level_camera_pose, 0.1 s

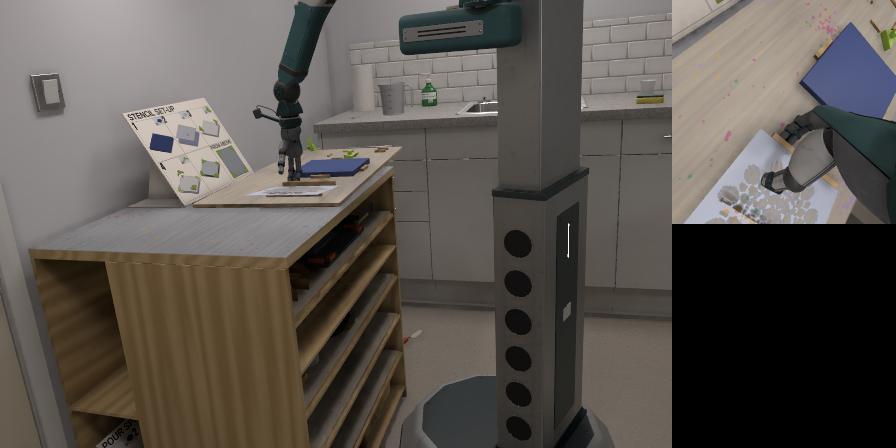R -172 329 1667, -20 80 -57, 26 60 75, 59, tips 15 12 124, 21 86 125, 4 87 125. Base. Camera 1227, -3 28 96, 100 9 0
R457582667480580443526560575059t500500500i500500500m500500500 B500500500

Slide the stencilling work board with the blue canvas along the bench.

R455583662480580443526560575055i500496500m500495500 B500500499
